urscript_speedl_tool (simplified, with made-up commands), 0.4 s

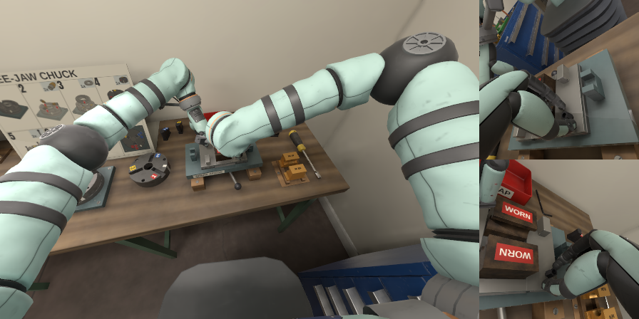R 11 399 322, 0 100 0, 42 0 91, 9, tips 13 24 105, 13 55 105, 5 36 62. L -116 399 368, 0 100 0, -65 0 76, 9, tips 13 -24 104, 13 -55 105, 6 -37 62. Base. Camera 492, 1 80 60, 100 -2 0

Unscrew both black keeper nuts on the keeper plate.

right: speedl(in_tool([0.000, 0.000, 0.000, 0.00, 0.00, 0.00]), a=5)
right: rq_move(247)
right: set_thumb([0.000, 0.015, 0.000])
right: set_index([0.000, -0.010, 0.003])
right: set_middle([0.000, 0.000, 0.000])
left: speedl(in_tool([0.000, 0.003, -0.001, 0.00, 0.00, 0.00]), a=5)
left: rq_move(238)
left: set_thumb([0.000, -0.010, 0.000])
left: set_index([0.000, 0.008, 0.000])
left: set_middle([0.000, 0.000, 0.000])
set_base([0.000, 0.000, 0.000])
